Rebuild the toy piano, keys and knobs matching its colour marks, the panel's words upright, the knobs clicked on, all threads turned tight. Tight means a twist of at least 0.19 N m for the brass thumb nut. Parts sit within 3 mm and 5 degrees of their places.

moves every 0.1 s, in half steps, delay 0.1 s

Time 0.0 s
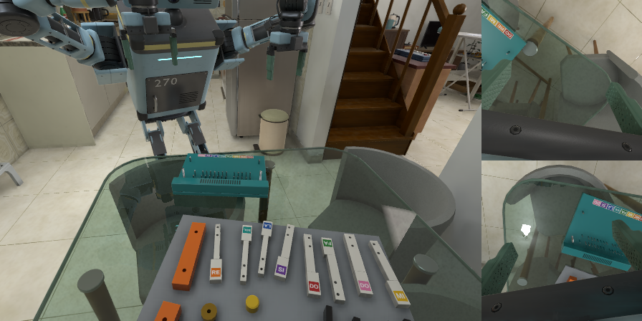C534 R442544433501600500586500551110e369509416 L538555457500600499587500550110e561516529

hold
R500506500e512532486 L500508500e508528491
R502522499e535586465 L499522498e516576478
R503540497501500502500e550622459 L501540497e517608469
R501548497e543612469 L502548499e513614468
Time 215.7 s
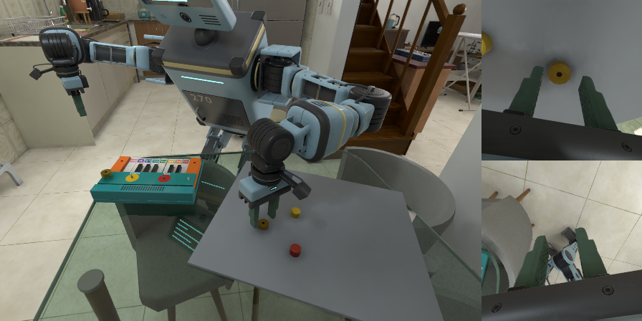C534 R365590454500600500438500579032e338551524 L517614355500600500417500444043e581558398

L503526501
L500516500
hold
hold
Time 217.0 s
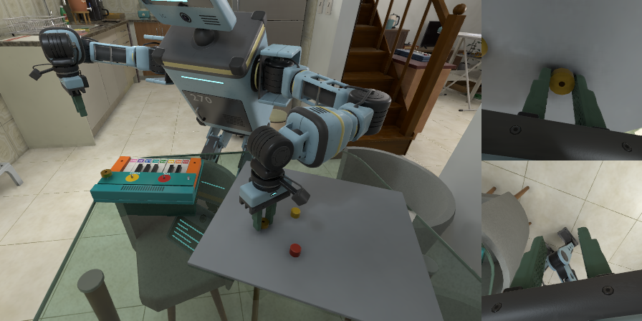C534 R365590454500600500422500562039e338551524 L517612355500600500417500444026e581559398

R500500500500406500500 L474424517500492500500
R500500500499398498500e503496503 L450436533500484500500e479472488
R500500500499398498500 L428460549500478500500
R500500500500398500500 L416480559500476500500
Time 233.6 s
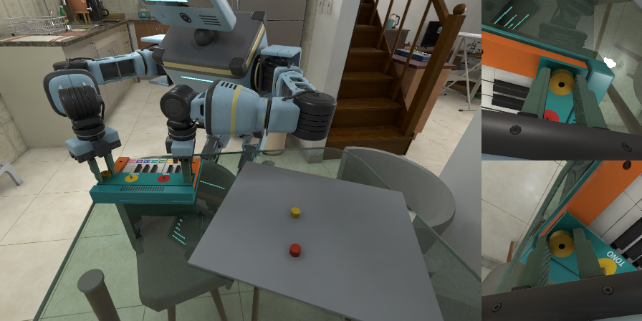C534 R410609389501600500551500586037e368558455 L466608390500600500517500402037e544558385

R500500500500402500500 L500500500500402500500e500494500
R500502500500392500500 L500500500500392500500
R500502500500390500500 L500498500500390500500
R500500500500390500500 L500500500500392500500
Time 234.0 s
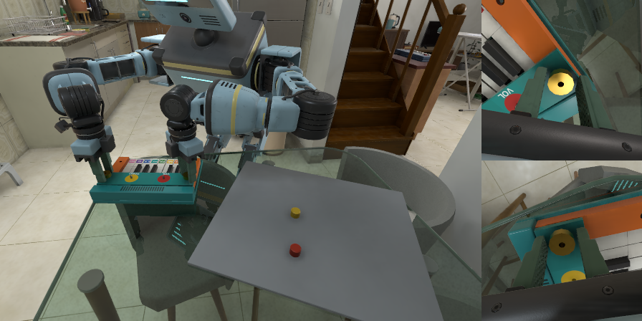C534 R410609389501600500470501595035e368558455 L466608390500600500585500447035e544557385

R500500500500390500500 L500500500500390500500e500496500
R500500500500390500500 L500500500500390500500
R500500500500390500500 L500498500500390500500
R500500500500390500500 L500500500500390500500
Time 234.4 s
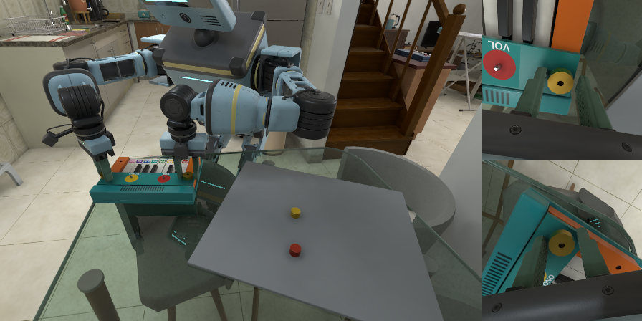C534 R410608389501600500409501542035e369558455 L466608390499600500596500527035e544557385

R500500500500390500500e500494500 L500500500500390500500e500494500
R502500499499390498500 L500500500500390500500
R500500500499392498500 L500500500500392500500
R500502500500390500500 L500502500499390498500
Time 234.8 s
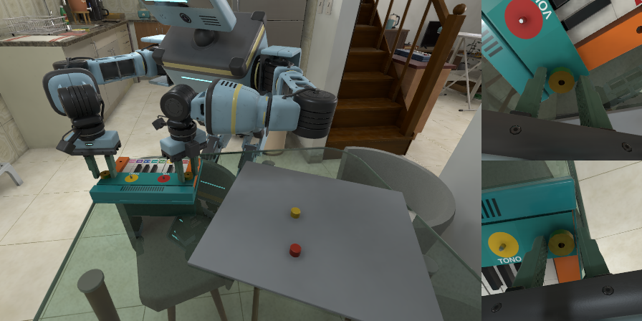C534 R410609389501600500408501462035e368558455 L466608390499600500545500589035e544556385

R500500500500390500500 L500500500499390498500
R500500500500390500500 L500500500500390500500e498494501
R500500500500390500500 L500500500500390500500
R500500500500390500500 L500500500498390501500
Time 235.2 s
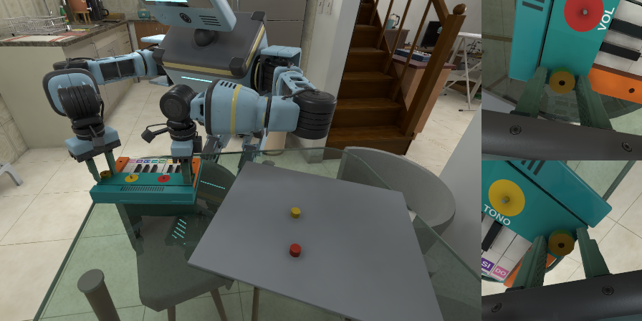C534 R410609389501600500467500406035e369558455 L466608390500600500464500593035e544556385

R500500500500390500500 L501500502500390500500
R500500500500390500500 L500500500500390500500e500494500
R500500500499392498500 L500500500499392498500
R500500500499392498500 L500500500499392498500
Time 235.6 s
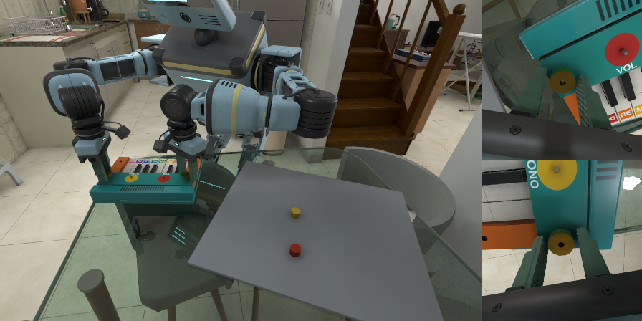C534 R410609389501600500547499412035e369558455 L467608390500600500407500537035e544555385

R500500500500390500500e499492503 L500498500500390500500
R500500500500390500500 L500500500500390500500
R500498500500390500500 L500500500500390500500
R500500500500390500500 L500500500500390500500e500494500
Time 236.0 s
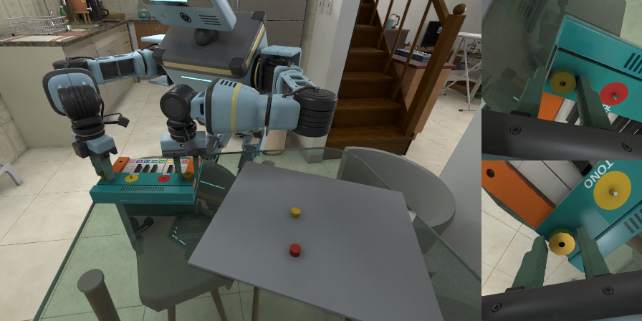C534 R410609389501600500594499465035e369557455 L466608390500600500406500465035e544556385

R500500500500394500500 L500500500499394498500
R500500500500414500500 L500500500499414498500
R500500500500442500484 L500500500500442500484
R500500500500490500500 L500500500500490500500
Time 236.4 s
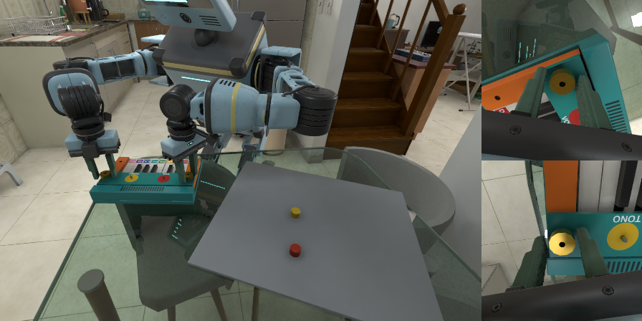C534 R410609389501600500593499538031e369558455 L466608390500600500454500411034e544555385

R500500500500536500500 L500500500500536500500
R500500500500574500500 L500500500500574500500
R500500500500600500500 L500500500500600500500e500498500
R500500500500608500500 L501500502500610500500
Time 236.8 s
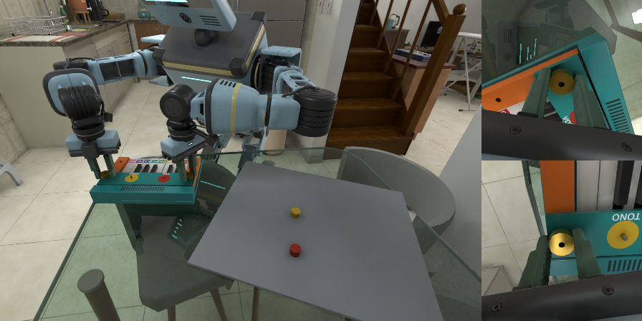C534 R410609389501600500600499490026e369558455 L466608390500600500418500443027e544555385

R500500500500610500490e500494500 L501500502500610500490
R500500500501610502500 L501500502501610502500
R500500500501610502500 L501500502501610502500
R500500500500610500500 L503500501502610499500
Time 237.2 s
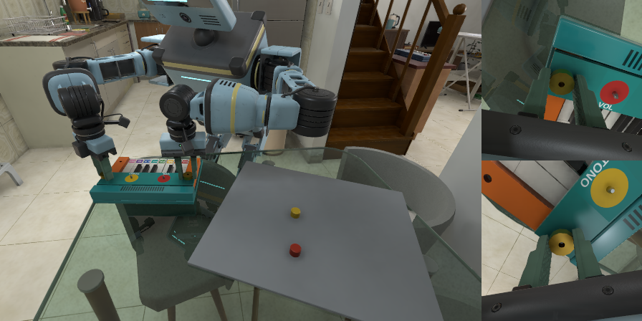C534 R410609389501600500568499427025e368557455 L466608390500600499401500512027e544556385

R500500500500610500500 L503500501502610499500e500498500
R500500500502610499500 L503500501502610499500
R500500500502610499500 L503500501502610499500
R500500500502610499500 L504500501502610499500
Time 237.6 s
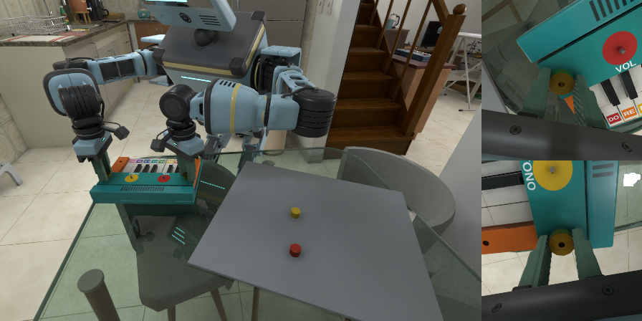C534 R410609389501600499481499402025e368558455 L466608390499600499451500587027e544556385

R500500500502610499500 L504500501502610499500e504498501
R500500500502610499500 L504500501502610499500
R500498500502610499500 L504500501502608499500
R500498500502610499500e500494500 L504500501501608497500
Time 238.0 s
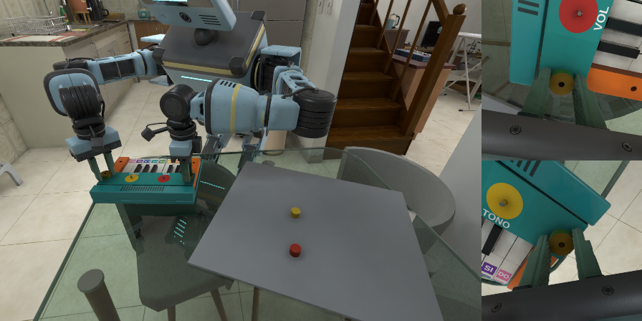C534 R410609389500600499415500448025e368558455 L466608390499600499531501595027e544556385

R500498500502610499500 L504500499501610497500
R500498500502610499500 L504500499501610497500e500496500
R500498500501610497500 L504498499501610497500
R500498500499610498500 L504498499501610497500
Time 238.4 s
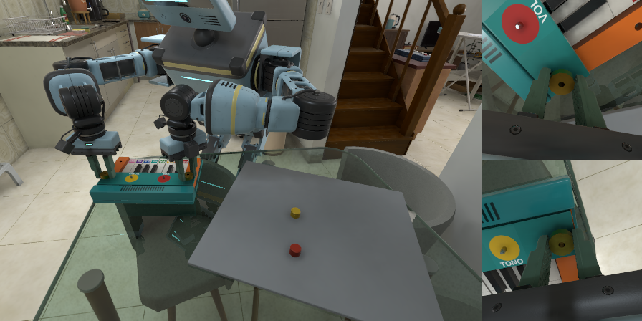C534 R410609389500600500402500518025e369557455 L466608390499600500587501550027e544557385

R500498500500610500500 L503498497499610498500
R500498500500610500500 L503498497499608498500
R500498500500610500500 L503498497499608498500e500494500
R500498500500610500500 L501498497499610498500
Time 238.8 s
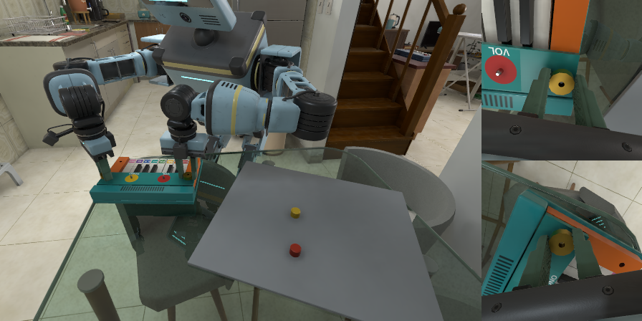C534 R410609389501600500456500590025e369558455 L466608390499600500592501460027e544557385

R500498500500610500500 L501498497499610498500
R500498500500610500500e497494503 L501498497499610498500
R500498500500606500500 L501498497500606500500
R500498500500586500500 L501498497500586500500e500494500
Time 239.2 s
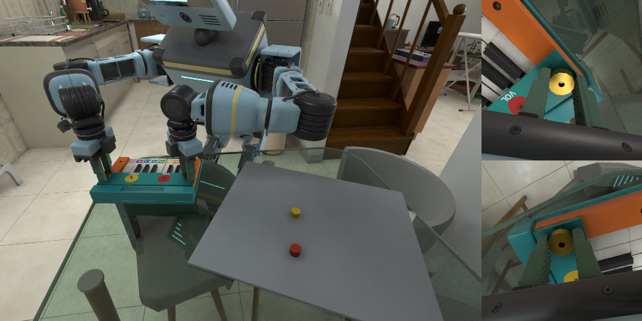C534 R410609389501600500536500593025e369558455 L466608390499600500533501406027e544558385

R500498500500562500500 L500498500500562500500
R500498500500534500500 L500498500500534500500
hold
hold
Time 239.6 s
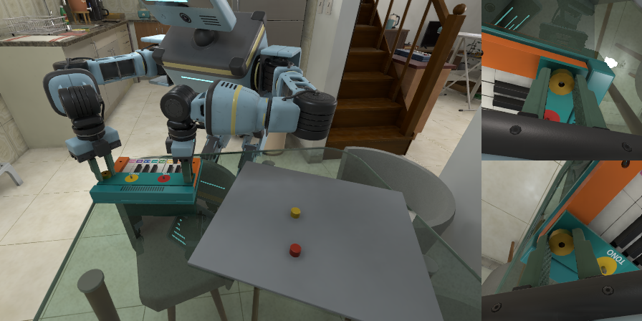C534 R410609389501600500562500579025e369558455 L466608390499600500504500400027e544557385

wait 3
L500496500
hold
hold
R500498500500478500510 L500496500500476500510
R500498500500450500500 L500496500500450500509
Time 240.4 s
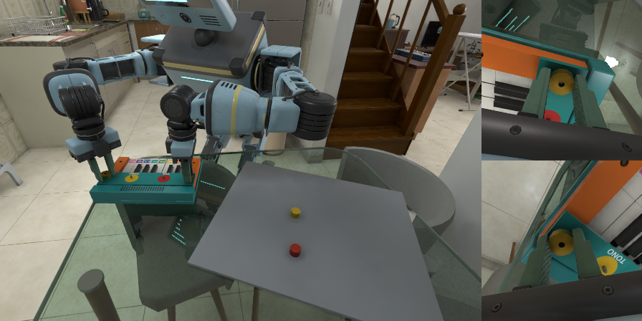C534 R410609389501600500556500583035e369558455 L466608390499600500511500401031e544557385

R500500500500422500500 L500498500499422498500
R500502500500402500500 L500502500499402498500
R500500500500392500500 L500502500500392500500e500496500
R500500500500390500500 L503500501500390500500
